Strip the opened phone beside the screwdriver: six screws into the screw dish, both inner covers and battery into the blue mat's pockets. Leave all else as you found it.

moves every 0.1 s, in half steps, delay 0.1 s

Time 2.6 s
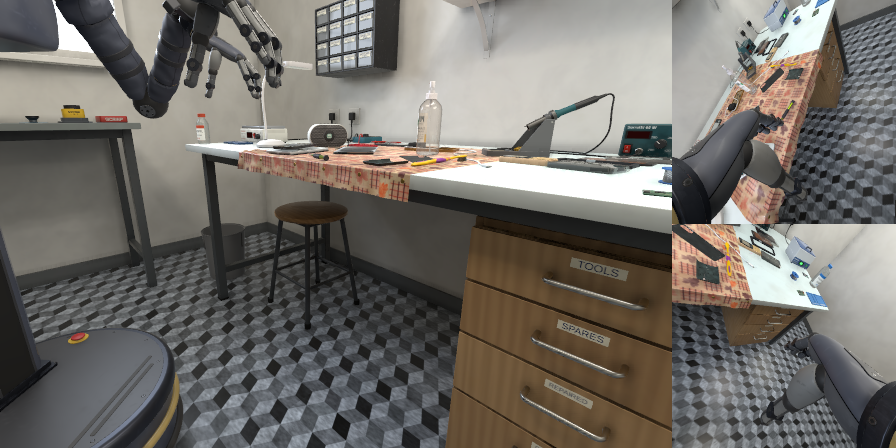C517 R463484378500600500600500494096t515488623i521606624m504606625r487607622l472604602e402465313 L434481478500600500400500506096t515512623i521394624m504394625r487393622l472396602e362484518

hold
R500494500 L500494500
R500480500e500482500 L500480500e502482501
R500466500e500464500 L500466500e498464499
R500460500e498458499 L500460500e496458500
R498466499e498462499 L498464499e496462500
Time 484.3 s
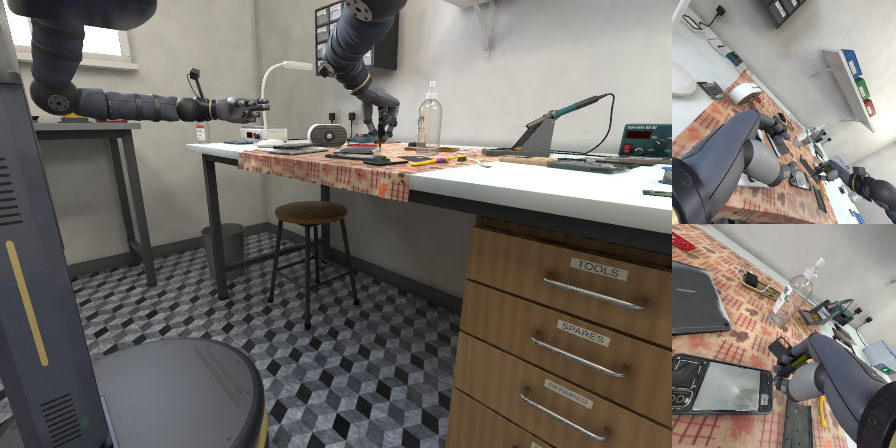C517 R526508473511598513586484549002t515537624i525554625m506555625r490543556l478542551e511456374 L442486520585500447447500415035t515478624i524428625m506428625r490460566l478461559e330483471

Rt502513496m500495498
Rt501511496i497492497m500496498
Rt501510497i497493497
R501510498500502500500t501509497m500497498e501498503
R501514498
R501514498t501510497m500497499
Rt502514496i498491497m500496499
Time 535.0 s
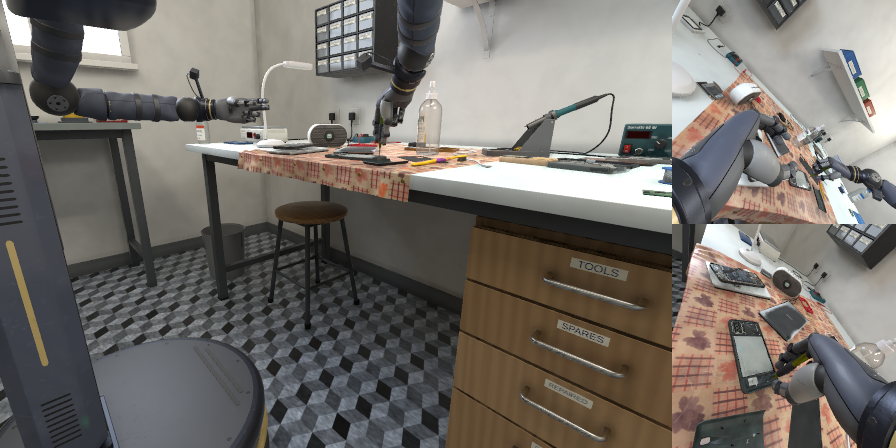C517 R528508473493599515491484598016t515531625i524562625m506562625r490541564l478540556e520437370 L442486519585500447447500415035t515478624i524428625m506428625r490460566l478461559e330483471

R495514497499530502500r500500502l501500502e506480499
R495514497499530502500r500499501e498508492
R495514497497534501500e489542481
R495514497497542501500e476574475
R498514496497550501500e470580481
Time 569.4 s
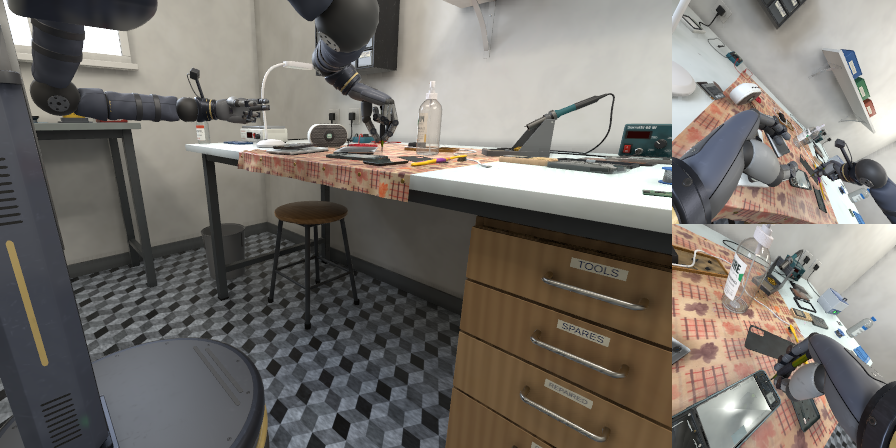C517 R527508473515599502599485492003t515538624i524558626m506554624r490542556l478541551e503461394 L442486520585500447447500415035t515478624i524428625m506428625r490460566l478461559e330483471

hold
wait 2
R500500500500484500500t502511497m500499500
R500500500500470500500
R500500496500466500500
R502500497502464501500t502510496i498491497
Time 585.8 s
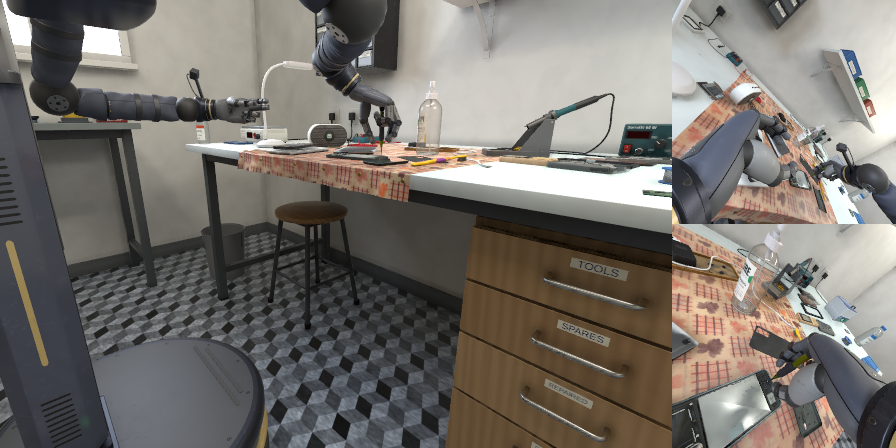C517 R527508474515599503599485498023t515528624i524566625m506566625r490540566l479539559e505459391 L441486520585500447447500415035t515478624i524428625m506428625r490460566l478461559e330483471

hold
hold
R499514497499500502500
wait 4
Rt500504500i500495500m500495500
hold
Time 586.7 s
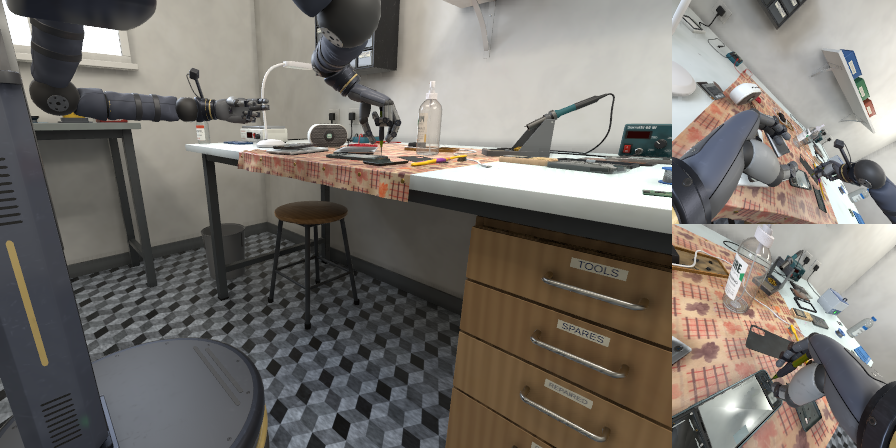C517 R527508474516599502598485492023t515528624i524566625m506566625r490540566l479539559e504460394 L442486520585500447447500415035t515478624i524428625m506428625r490460566l478461559e330483471

Rt500504500i500495500m500495500
Rt500504500i500495500m500495500
Rt500504500i500495500m500495500
Rt500504500m500496500
Rt500504500i499499499
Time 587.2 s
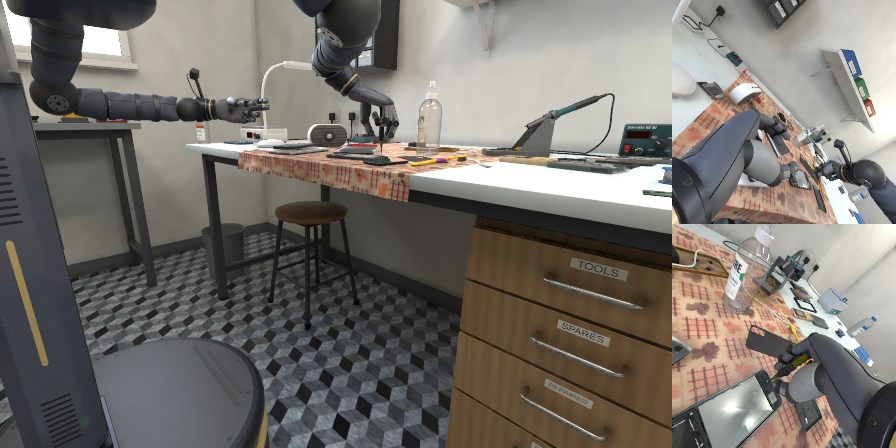C517 R527508474516599502598485492010t515534624i524559626m506558626r490540566l479539559e504460394 L442486520585500447447500415035t515478624i524428625m506428625r490460566l478461559e330483471

Rt500502499i499497499m500498499
Rt501508497i498493498m500495498r500500498l500500498
Rt501515494i498489497m500492496r500500497
Rt501517494i498488496m499492496l501500497
R500514500499496502500t501517493i498488495r500500497
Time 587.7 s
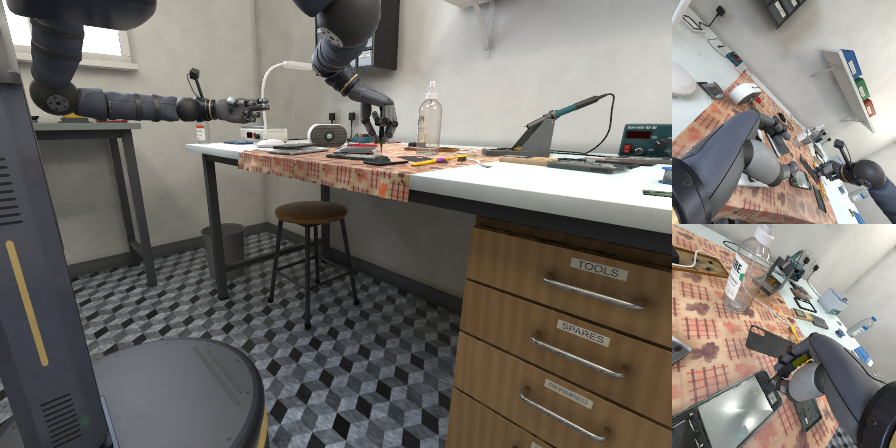C517 R527508474516599502598485492004t516537623i524557626m506554625r490540564l479539558e504460394 L442486520585500447447500415035t515478624i524428625m506428625r490460566l478461559e330483471

R500514500499492502500r500500497l501501498
R501514498499486502500t502517494l500500498
R499514497499480502500i497490496m500493497r500500497l500500498
R500514496499474502500
R500514496499468502500r500501497l500501498
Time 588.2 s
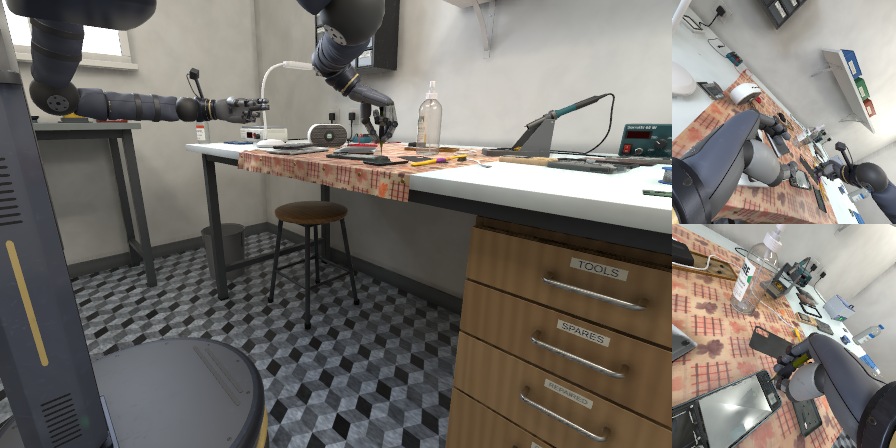C517 R527508474515599504599484502001t515538623i525556625m505553624r491540560l479539555e505459391 L441486520585500447447500415035t515478624i524428625m506428625r490460566l478461559e330483471

R500514496499464502500t501515494m501495497l500501498
R503514495499462502500t500514495i498490497m501496498l500501498e520486458
R503514495499460502500t500513495i498491497m500497498r499501498
R502514497499460502500t499512496l500501499
R500514496499460502500t498511496i498492497m500498499r499501499
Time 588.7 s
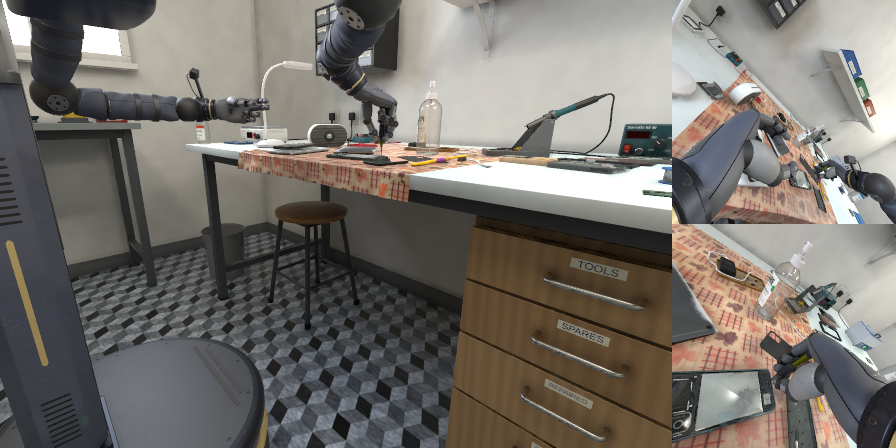C517 R527508473513599508593484534002t517538624i525557626m506552624r490541557l479541552e510456381 L441486519585500447447500415035t515478624i524428625m506428625r490460566l478461559e330483471

R503514495499460502500t499510497r500502499
R503514495499460502500
R503514495499460502500t499509497
R503514495499460502500i498493498m500498499e515476474
R502514497497462501500t498508497m500499499e515474476
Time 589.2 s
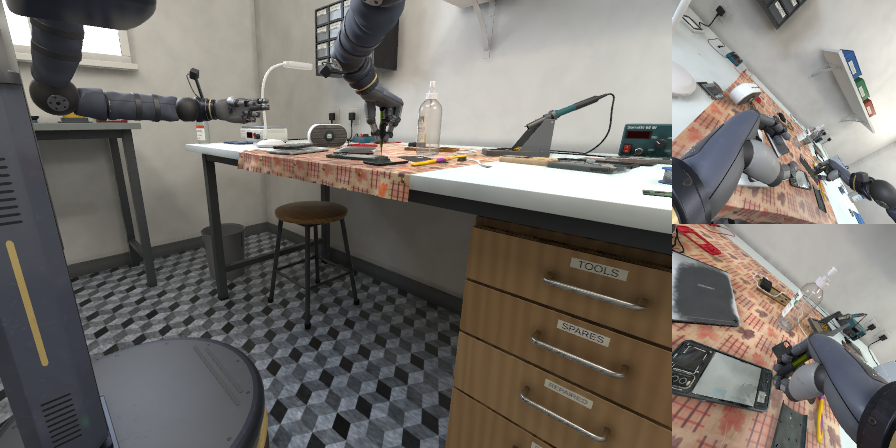C517 R527508473509599513574485566002t516537624i525557626m506552624r490543556l478542551e514451371 L442486520585500447447500415035t515478624i524428625m506428625r490460566l478461559e330483471

R502514497497462501500i498494498e512476482
R503514495499460502500t498507498e511476483
R503514495499460502500t499508497e512472489
R503516495499460502500t499510497i498493497m500497499e514468497
R503516495499460502500i498492497
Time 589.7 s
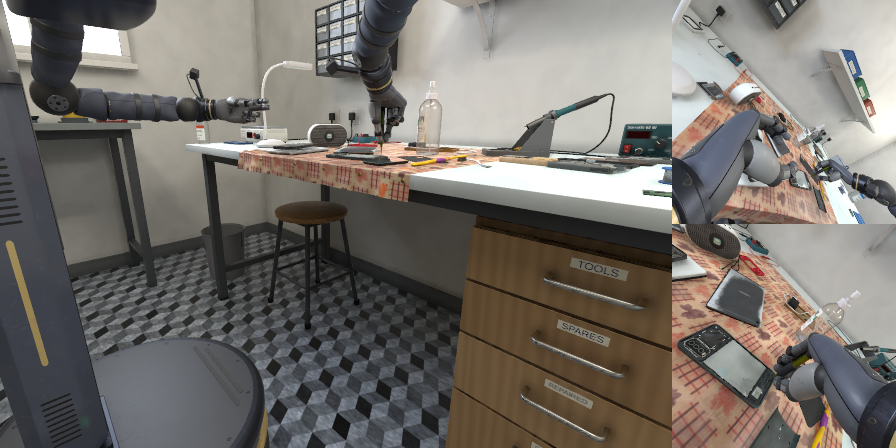C517 R527508473504599515545485588003t516537624i525557626m506553624r490543556l478542551e518443366 L442486520585500447447500415035t515478624i524428625m506428625r490460566l478461559e330483471

R502516497497462501500t499511496i498491497m500497499
R502516497497462501500
R502514497497464501500i497490497e510466518
R504514498499466502500t499509497i497491497e501496513
R504514498499468502500t499508498i498492497m500499500
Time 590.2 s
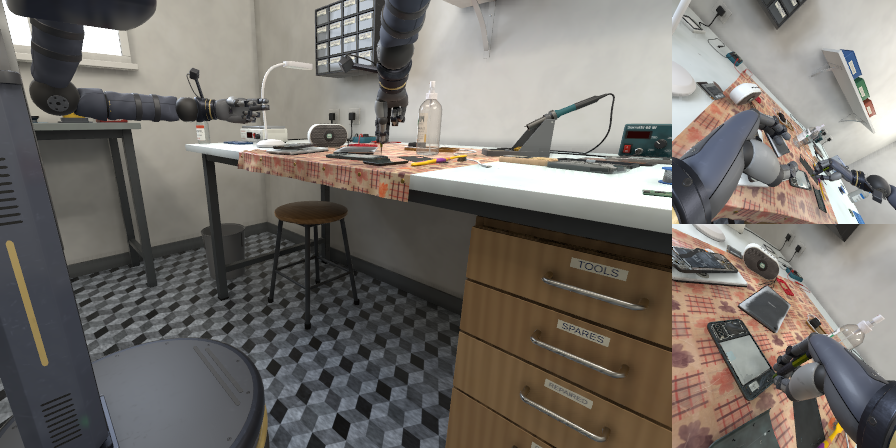C517 R528508473499599515511485598001t515538623i525557626m506552624r490543556l478542551e522432369 L442486520585500447447500415035t515478624i524428625m506428625r490460566l478461559e330483471

R502516497498466499500t500507498
R502516497498462499500t500507498m500499500
R501514498499460502500t500505498i498494498m500501500
R501514498499460502500t500504499r500499501
R501514498497462501500t501503499r500499502l500500501
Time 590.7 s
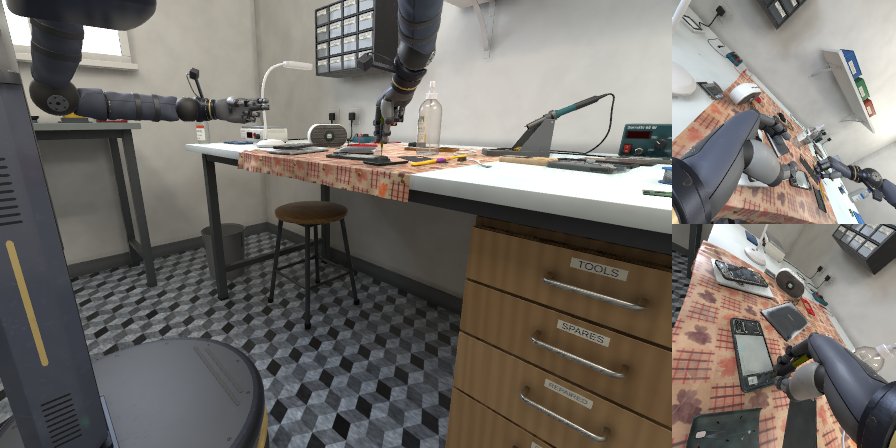C517 R528508473494599514478485596002t514538624i525557626m506552624r490543556l478542551e520439371 L442486520585500447447500415035t515478624i524428625m506428625r490460566l478461559e330483471

R501514498497464501500t501505499i498493498
R501514498498470499500t501506498i498492497
R501514498500476500500t500506498i498491497
R501514498499482502500i498492498r500500499
R501514498497488501500i498492497m500499500
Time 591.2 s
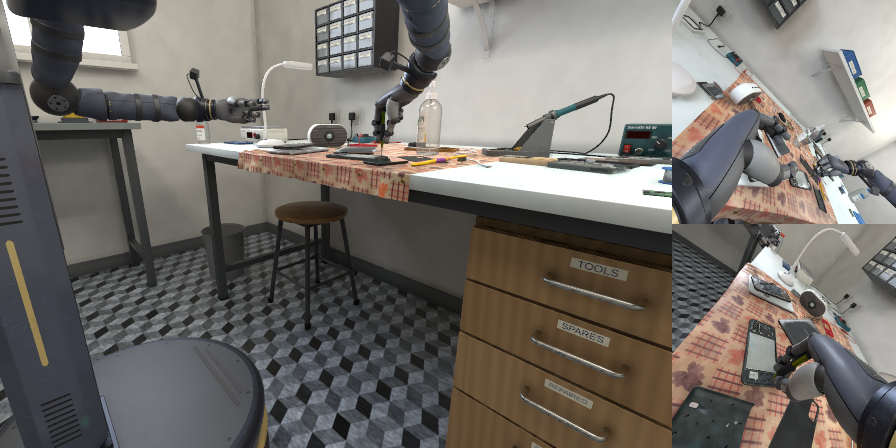C517 R529508473490599512451484586002t515538624i525557626m506552624r490542558l478542552e518442379 L442486520585500447447500415035t515478624i524428625m506428625r490460566l478461559e330483471

Rl501500499
Ri498493497
R499514497i498493498m500501501
Ri497492497
hold
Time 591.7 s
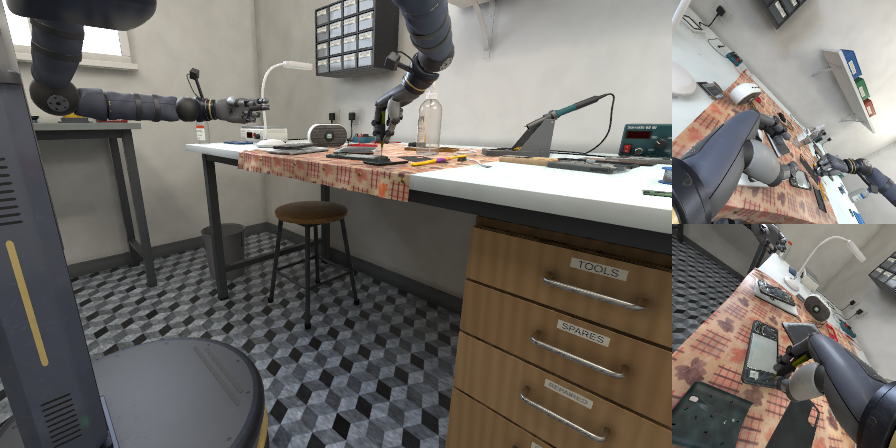C517 R529508473489599512446485583002t515538624i525557626m506552624r490542557l479541551e517443382 L442486520585500447447500415035t515478624i524428625m506428625r490460566l478461559e330483471

Rt501506498i498493497r499501500
hold
Ri499493498
Rt500502499i499497499m500501500
Rt500499500i499500500r501499500
Rt500498500i499502500m500502500
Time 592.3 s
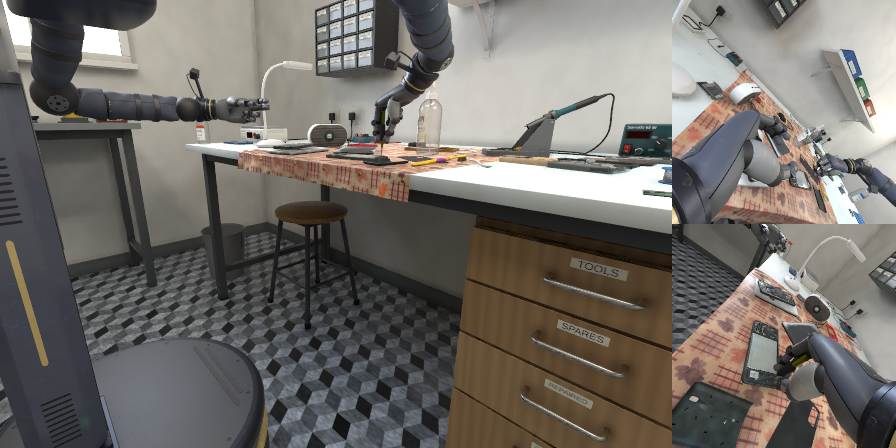C517 R529508473490599511446485583002t515537624i525557626m506552624r490543557l478541551e517443382 L442486520585500447447500415035t515478624i524428625m506428625r490460566l478461559e330483471

Rt500497500i500503500m500504500
Rt500496500i500504500m500505501
Rt500492500i500508499m500513501r500499502l500499502
Rt500494501i499506500m500514501r500499504l500498505
Ri499503500m501509501l500499504
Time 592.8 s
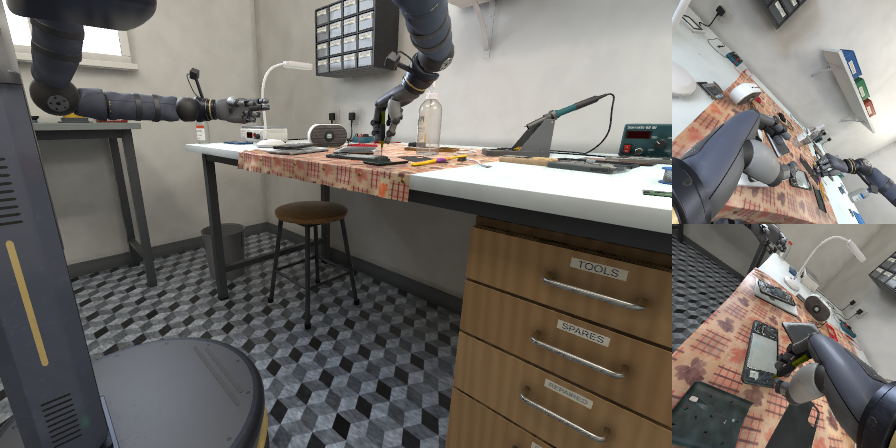C517 R529508473490599511446485583014t515532624i524563626m506558625r491542557l479541552e517443382 L442486520585500447447500415035t515478624i524428625m506428625r490460566l478461559e330483471

Rm501502501r499499506
Rl500500502
R500514496498512499500m500499500r500500504e504496483
R498514492498532499500r500500502l500500502e510492459
R498514492498548499500r500500502l500500502e511488445
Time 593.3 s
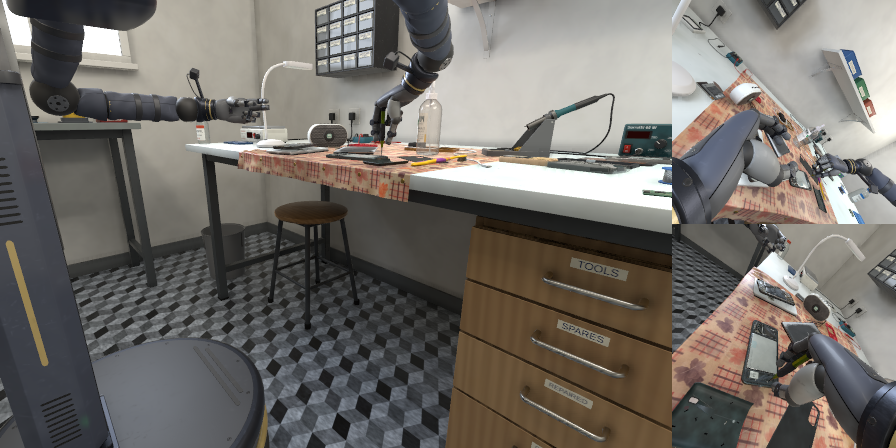C517 R529508473490599512449485585023t515528625i523566626m506566626r490540564l478540557e518442380 L442486520585500447447500415035t515478624i524428625m506428625r490460566l478461559e330483471

R497516493498556499500e511480450
R496516495499558502500l501500501e514460466
R495514497499548502500
R498514496500536500500l501499501
R498516496500530500500
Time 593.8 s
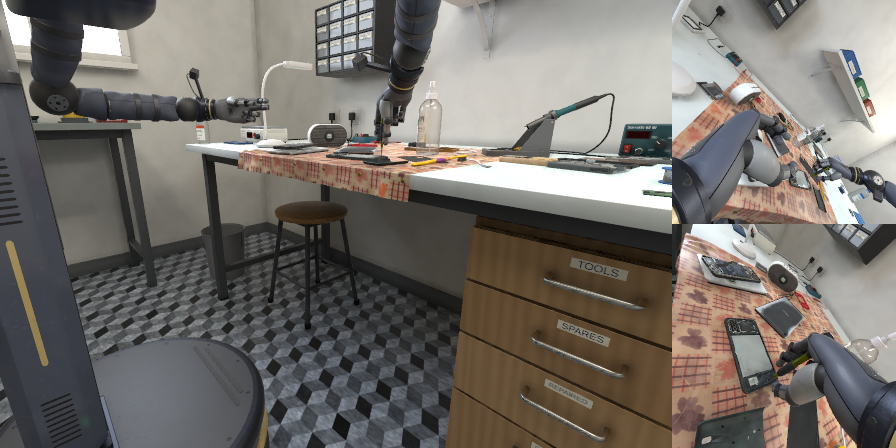C517 R528508472497599515494485599023t515528625i523566626m506566626r490540566l479540559e522433370 L441486519585500447447500415035t515478624i524428625m506428625r490460566l478461559e330483471

R496516495497526501500e502494501
R493516496496526502500e494528487
R495516497499532502500e486556477
R497516498497546501500e474582474
R499516497497558501500
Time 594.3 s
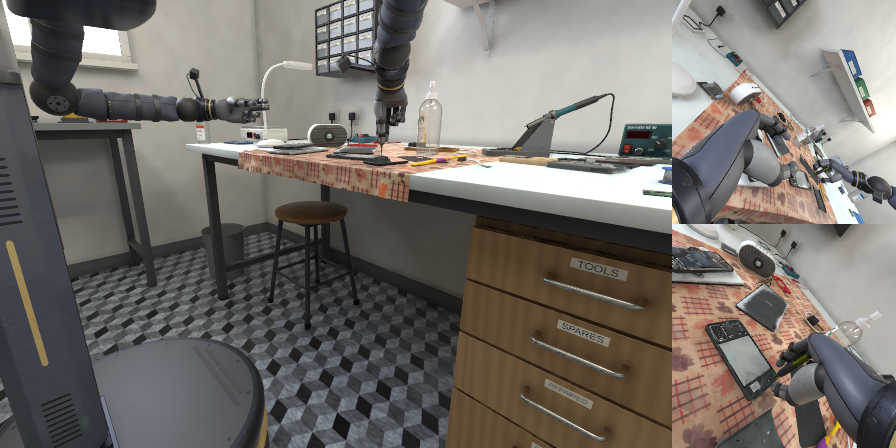C517 R527508472500599516521485597023t515528625i523566626m506566626r490540566l479539560e521434368 L442486520585500447447500415035t515478624i524428625m506428625r490460566l478461559e330483471

R499516497498568499500
R497514501498576499500
R496514502500582500500e470558547
R498514503500584500500e469548566
R498514503497584501500e465544580
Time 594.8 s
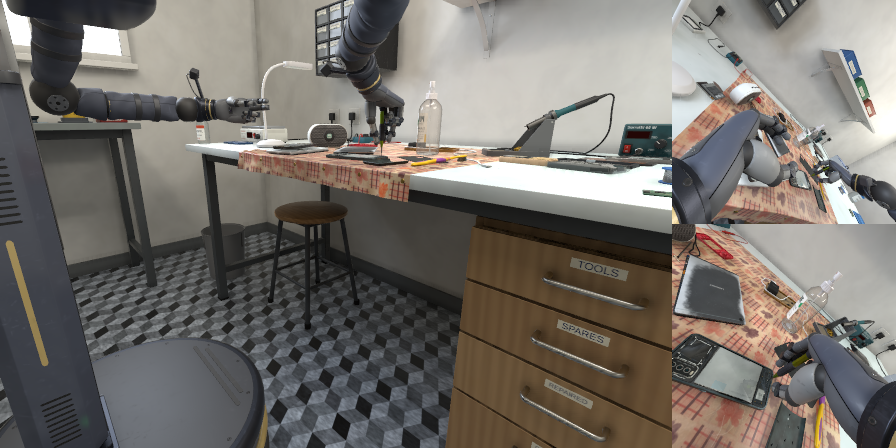C517 R527508472509599512576485564023t515528625i523566626m506566626r490540566l479539560e514452371 L442486520585500447447500415035t515478624i524428625m506428625r490460566l478461559e330483471

R496514502497584501500e458538587
R496514502497576501500e460528581
R496514502497560501500
R499514502497540501500
hold
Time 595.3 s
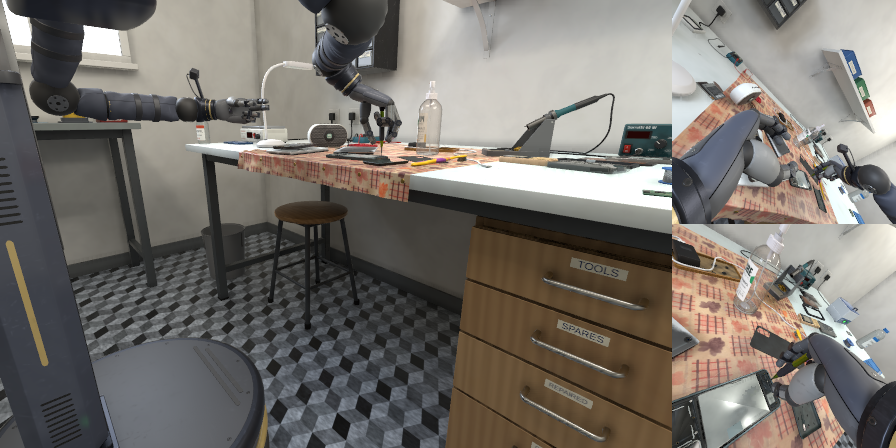C517 R527508473515599503599485499023t515528625i523566626m506566626r490540566l479539560e505460391 L441486520585500447447500415035t515478624i524428625m506428625r490460566l478461559e330483471

hold
hold
R499514497
hold
hold
hold
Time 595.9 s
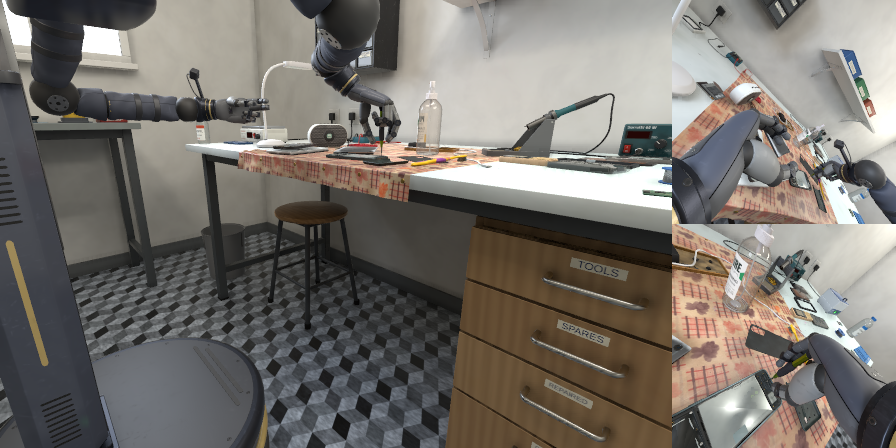C517 R527508473515599502598485492023t515528625i523566626m506566626r490540566l479539560e503460394 L441486520585500447447500415035t515478624i524428625m506428625r490460566l478461559e330483471

hold
Rt500506500i500493500m500494500
hold
Rt500506500i500493500m500494500
Rt500505499i500494499m500494499
Rt501502499i500496499m500498499
Rt501507497i499494497m500497498r500500498l500500499
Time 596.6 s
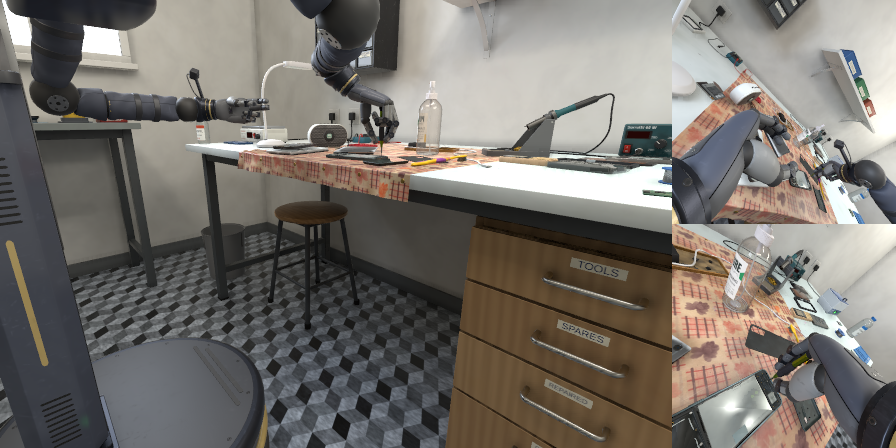C517 R527508473516599502598485492010t515535625i524560626m506559626r490540566l479539560e503460394 L442486520585500447447500415035t515478624i524428625m506428625r490460566l478461559e330483471

Rt502513495i498491496m500495497r500500497l500500497
Rt502517494i498489496m499493497l501500497
Rr500500497
Ri498489496r500500497l501501497
Rt502516494i497488496
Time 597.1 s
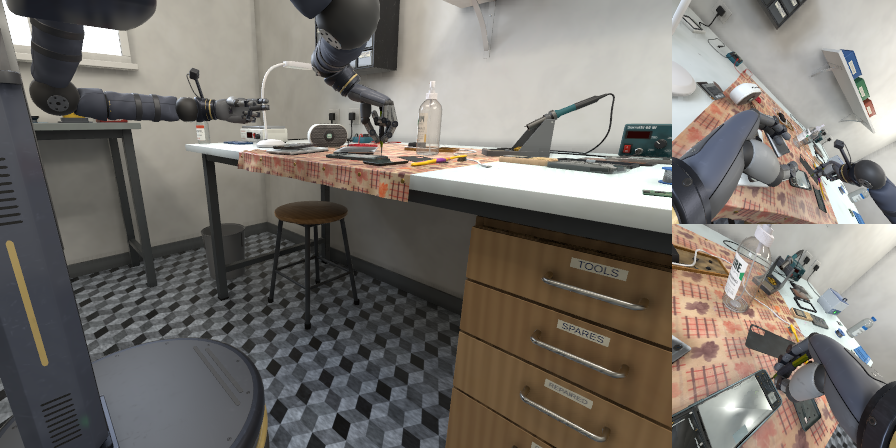C517 R527508473515599502598485492002t515539623i524558626m506553623r490540563l479539557e503460394 L441486520585500447447500415035t515478624i524428625m506428625r490460566l478461559e330483471

Ri497487495r500500497l500500498
Rr500500497l500500498
hold
R501510498
R501506498r500501498l500501498
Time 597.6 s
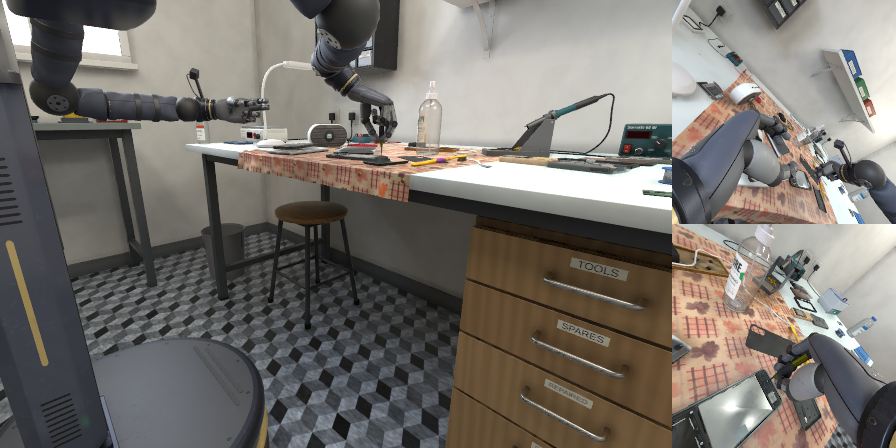C517 R526508473515599502599485492001t515539623i525558626m505553623r490540559l479540553e503460394 L441486520585500447447500415035t515478624i524428625m506428625r490460566l478461559e330483471

R502500501
R502498501
R500496500i497486495m501498500r499501499l500501499
R498496496t502511496i497489496m501501501
Rr500501499
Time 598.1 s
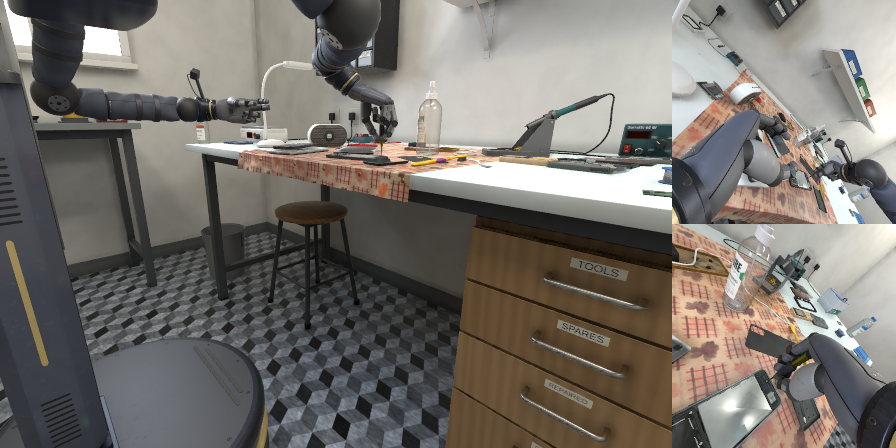C517 R526508473515599501599485492001t514539623i525558626m506553623r490541557l478541551e503460394 L442486520585500447447500415035t515478624i524428625m506428625r490460566l478461559e330483471

Rr500502499
hold
hold
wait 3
R500500500500488500500
R500500500500474500500
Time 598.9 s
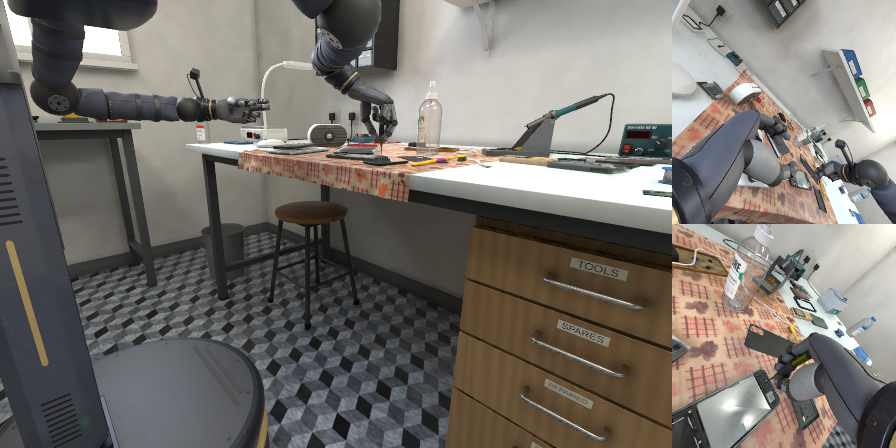C517 R526508473515599501599485492002t514539623i524558626m506553624r490543556l478542551e503460394 L442486520585500447447500415035t515478624i524428625m506428625r490460566l478461559e330483471

R501500498500468500500
R503502499500468500500
R503502499500474500500e516488475
R500502500500480500500
R502500501500488500500
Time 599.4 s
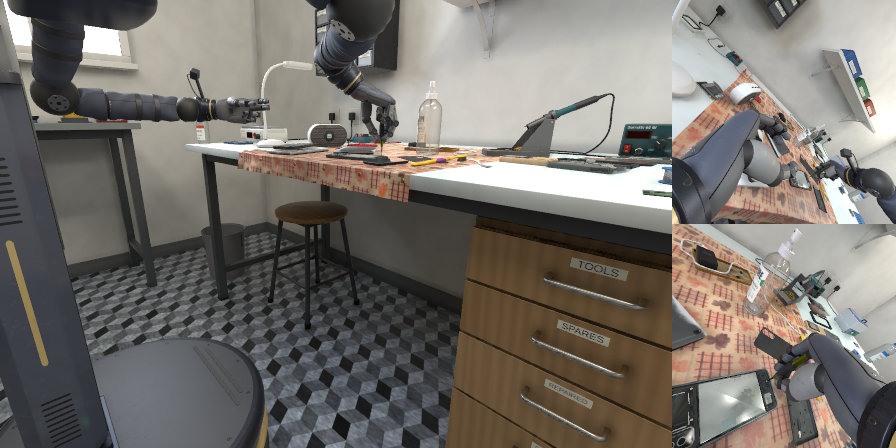C517 R527508473514599505597485518002t514539623i524558626m506553624r490543556l478542551e507458386 L442486520585500447447500415035t515478624i524428625m506428625r490460566l478461559e330483471

hold
hold
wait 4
R498500499
Rt503511496
hold
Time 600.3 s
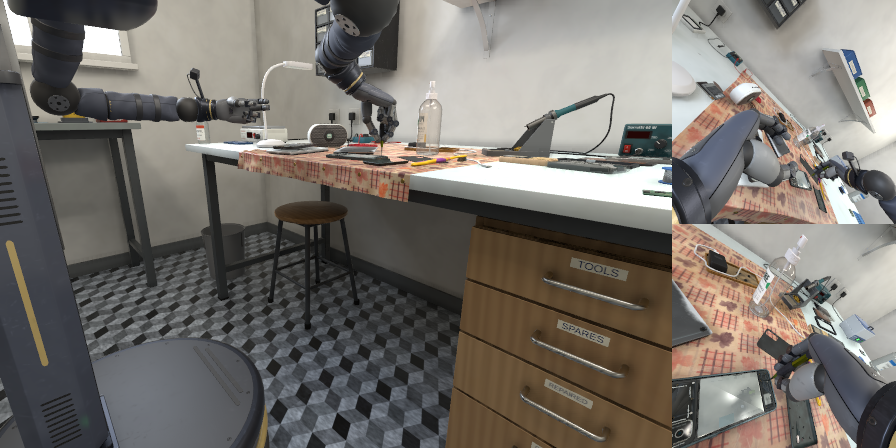C517 R527508473514599505596485523002t514539623i524558626m506553624r490543556l478542551e508458384 L442486520585500447447500415035t515478624i524428625m506428625r490460566l478461559e330483471

R500502500
R500504500
hold
Rt503513495i497487495
Rt504515495i497486495m500499500
Rt504517493i497485494m500498499
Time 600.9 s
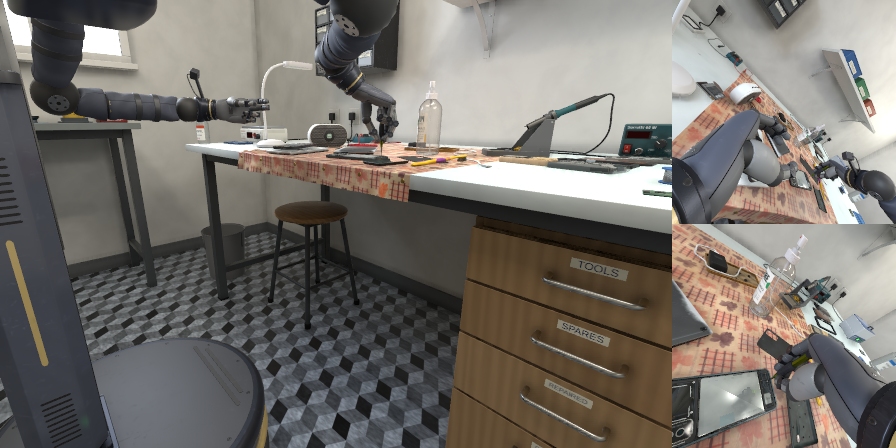C517 R527508473514599506596485523002t515539623i524558626m506553623r490543556l478542551e508458384 L442486520585500447447500415035t515478624i524428625m506428625r490460566l478461559e330483471

hold
hold
Rt504516494m500499500
hold
hold
R500502500t503515495i497486495
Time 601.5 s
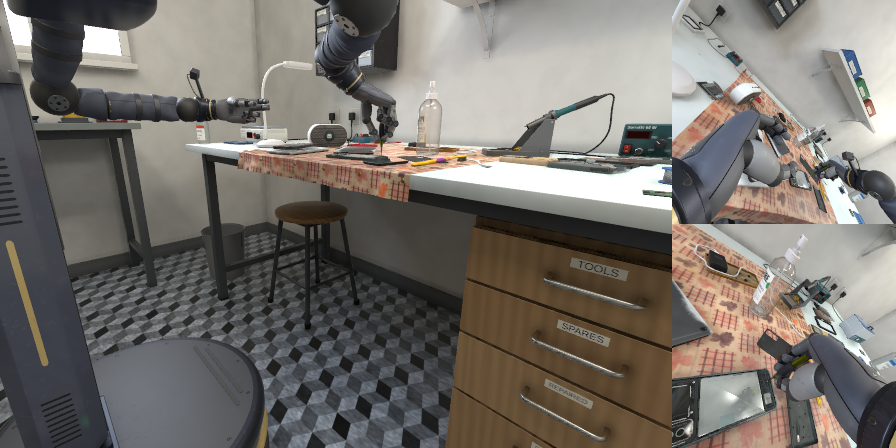C517 R527508473514599505596485523001t515539623i525558626m506553624r490543556l478542551e508458384 L442486520585500447447500415035t515478624i524428625m506428625r490460566l478461559e330483471

Rt503514495i497487495
R500500500t503513495m500500501
Rt503512496i496489496m500501501
R500504500t503508498i497490497m500502501
Rt503505498i498492497m500503501
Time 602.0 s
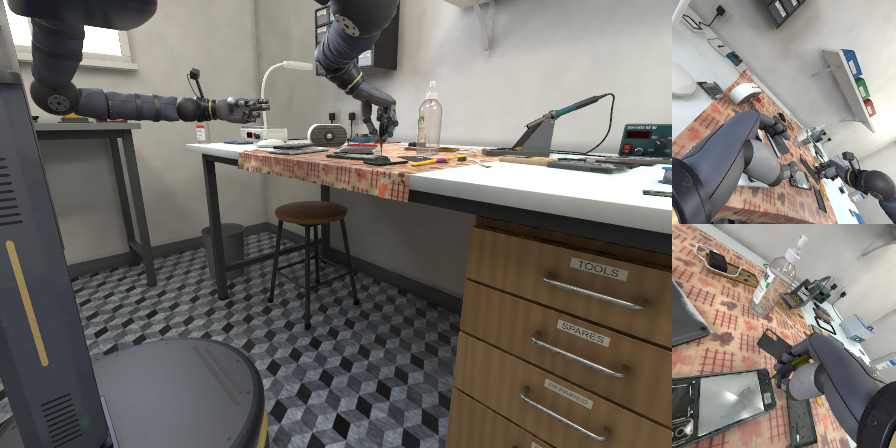C517 R527508473514599505596485523002t515539624i525558626m506553624r490543556l478542551e508458384 L442486520585500447447500415035t515478624i524428625m506428625r490460566l478461559e330483471

R500506500t503505498i498492497l500500501
Rr500500501
Rt503507498i497491497m501500500
Rt503513496i497489496m500497498l501500501
Rt504517494i497486495m500494497l501500500
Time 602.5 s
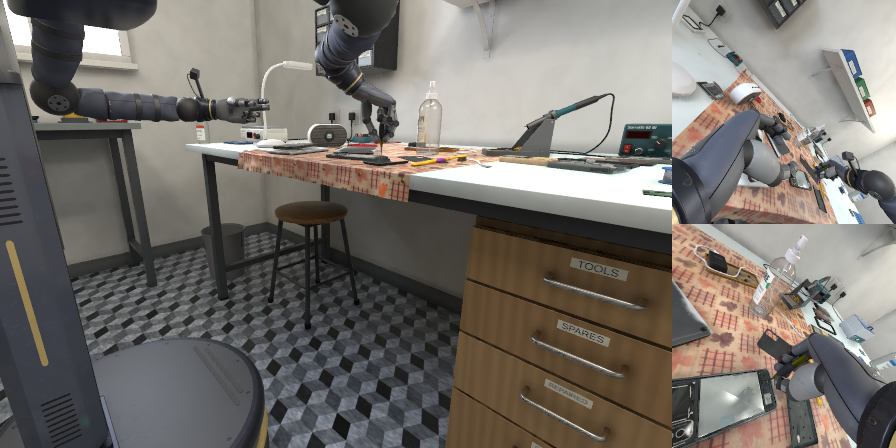C517 R527508473514599506596485523004t515538624i524558626m506556625r490543557l478542551e508458384 L442486520585500447447500415035t515478624i524428625m506428625r490460566l478461559e330483471

Rr500500499
Rt504516494m500496498
Rt503514495i498488496m500497499
Rt503513495m500498499
Rt503512496
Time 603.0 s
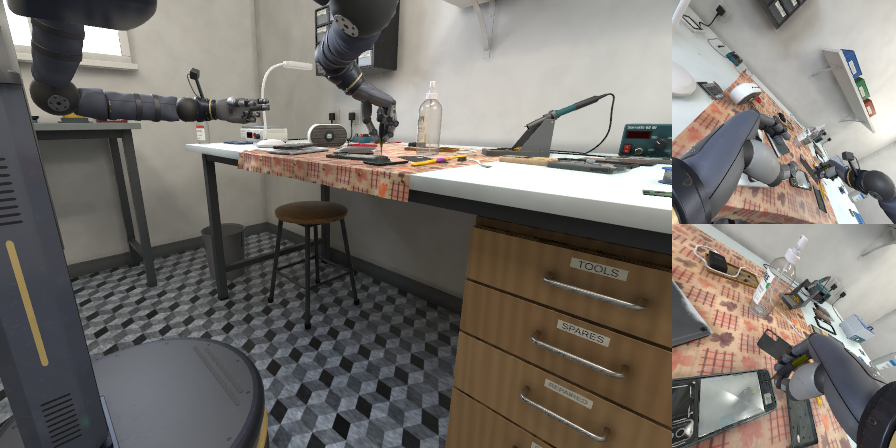C517 R527508473514599506596485523002t515539624i524558626m506554624r490543556l478542551e508458384 L442486520585500447447500415035t515478624i524428625m506428625r490460566l478461559e330483471

Rt503511496i497489496m500498499
Rt503510497i497490496m500499499
Rt503509497
R500502500i498491497m500499500
Ri497490496
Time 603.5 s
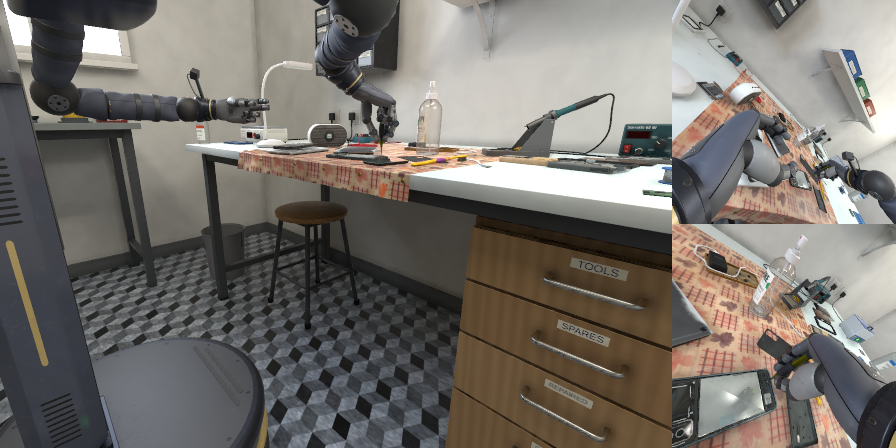C517 R527508473514599506596485523003t515538624i524558626m506555624r490543556l478542551e508458384 L442486520585500447447500415035t515478624i524428625m506428625r490460566l478461559e330483471

R501500498t503511496i497489496m500498499
Rt503510497
R500504500t503508498i498490497m500499500
Rt503507498i498491497m500501500
R498506499
